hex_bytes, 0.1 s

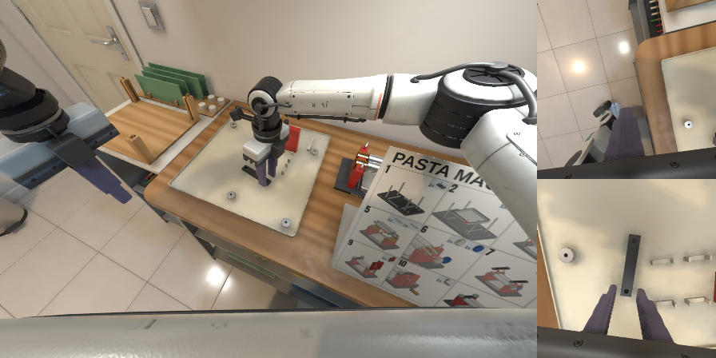R -4 456 353, 0 100 0, 62 0 79, 36. L -296 321 203, 1 100 0, 49 0 87, 0. Base. Camera 488, 0 80 61, 100 0 0

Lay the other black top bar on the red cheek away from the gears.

7FE805839800800800B8A800800800800800800FFF800800800
